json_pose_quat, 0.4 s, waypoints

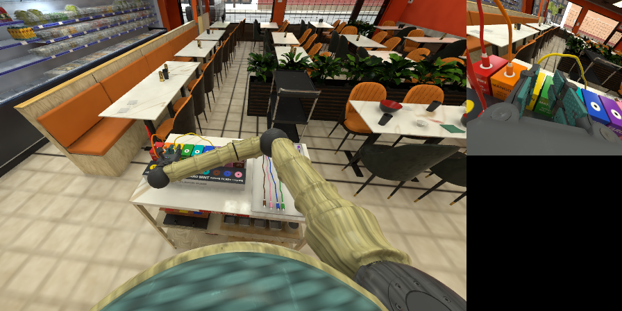R 795 162 1093, 95 -18 -25, -18 -98 2, 27. Base. Head -11 46. Camera 129 -15 1689, 68 -14 -72, -19 -98 0
{"arm": {"position": [0.795, 0.162, 1.093], "rotation": [0.062, 0.788, -0.063, 0.609], "gripper": 0.027}, "base": [0.000, 0.000, 0.000], "head": [-0.196, 0.801]}

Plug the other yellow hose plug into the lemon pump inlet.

{"arm": {"position": [0.797, 0.091, 1.113], "rotation": [0.002, 0.903, 0.060, 0.425]}}
